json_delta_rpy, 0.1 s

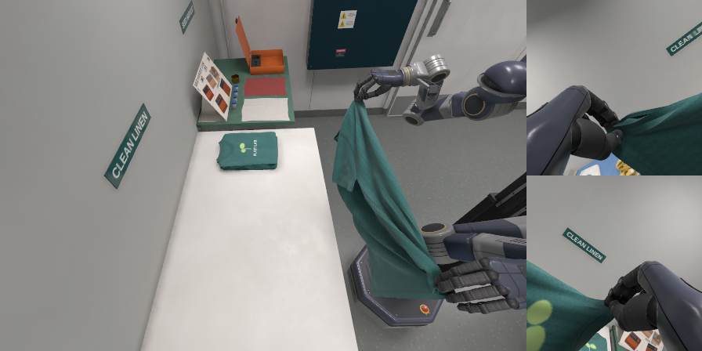R 445 -304 533, 64 0 -77, 77 0 64, 0, tips 15 53 119, 22 55 125, 3 56 125, -13 51 122, -28 53 110. L 446 302 533, 65 0 -76, -76 0 -65, 0, tips 15 -44 122, 18 -60 126, 4 -59 126, -13 -52 122, -28 -54 109. Base. Camera 772 419 1030, 3 -63 -78, -100 2 -5

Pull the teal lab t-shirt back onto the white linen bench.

{"right": {"position": {"x": -0.5, "y": -2.8, "z": -8.0}, "rotation": {"roll": 0.0, "pitch": 0.8, "yaw": 0.0}}, "left": {"position": {"x": -0.5, "y": -3.0, "z": -4.7}, "rotation": {"roll": 0.3, "pitch": 0.5, "yaw": 0.0}}}
